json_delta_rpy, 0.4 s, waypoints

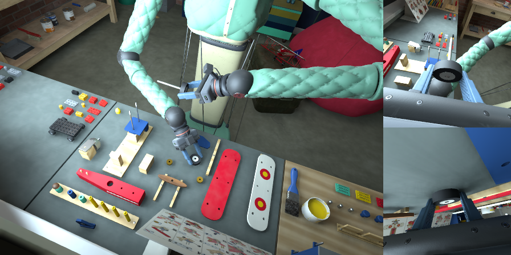R 595 102 17, 37 64 -67, -87 50 0, 50. L 520 2 321, 0 -87 -49, -100 1 0, 50. Base. Camera 1080 187 854, -60 -15 -78, -35 93 9

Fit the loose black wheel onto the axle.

{"right": {"position": {"x": -15.3, "y": -15.0, "z": 43.5}, "rotation": {"roll": 2.0, "pitch": 4.1, "yaw": -3.5}, "grip": 0.37}, "left": {"position": {"x": 0.1, "y": 0.2, "z": 0.1}, "rotation": {"roll": 0.1, "pitch": 0.0, "yaw": 0.0}, "grip": 0.37}, "base": {"forward": 0.2, "left": 0.0, "turn_left": 0.0}}
